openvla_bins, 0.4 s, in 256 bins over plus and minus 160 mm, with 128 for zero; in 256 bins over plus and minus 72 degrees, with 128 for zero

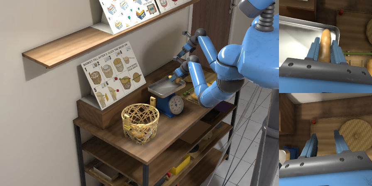R 286 -264 2468, -49 51 70, 55 -45 71, 45. L 222 -95 2312, -43 42 80, 73 -36 58, 32. Base. Camera 2140, 0 -85 -53

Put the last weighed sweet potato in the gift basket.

128 128 128 128 128 128 121 93 126 67 129 119 126 58 128 128 128
